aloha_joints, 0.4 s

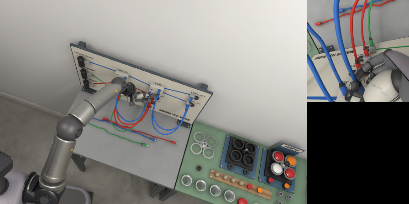R joints 139 8 -23 72 -29 -43 -106, 563 -479 306, 26 -94 -23, 4 25 -97, 0, tips 15 31 90, 16 45 92, 5 38 53, -8 35 47. Torso joints 845. Base. Camera -23 -455 1443, 45 -3 -89, 15 -98 11
[2.423, 0.146, -0.409, 1.248, -0.505, -0.748, -1.844, 0.00, 0.015, 0.031, 0.090, 0.016, 0.045, 0.092, 0.005, 0.038, 0.053, -0.008, 0.035, 0.047, 0.845, 0.000, 0.000, 0.000]

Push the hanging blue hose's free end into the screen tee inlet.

[2.378, 0.157, -0.409, 1.173, -0.478, -0.771, -1.793, 0.01, 0.016, 0.044, 0.082, 0.019, 0.031, 0.083, 0.005, 0.038, 0.053, -0.008, 0.035, 0.047, 0.845, 0.000, 0.000, 0.000]
